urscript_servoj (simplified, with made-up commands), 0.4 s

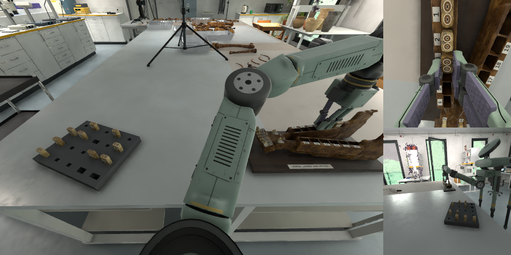R joints 16 114 88 63 70 102 1, 613 -469 120, 1 0 -100, -99 -12 -1, 15. Torso joints 617. Base. Head -1 43. Camera 239 -1 451, 73 -1 -68, -1 -100 0
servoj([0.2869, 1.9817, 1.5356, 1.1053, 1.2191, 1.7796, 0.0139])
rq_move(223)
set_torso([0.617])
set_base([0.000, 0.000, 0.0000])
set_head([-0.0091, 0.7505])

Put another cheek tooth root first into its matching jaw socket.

servoj([0.2825, 1.9754, 1.5374, 1.1164, 1.2217, 1.7713, 0.0091])
rq_move(235)
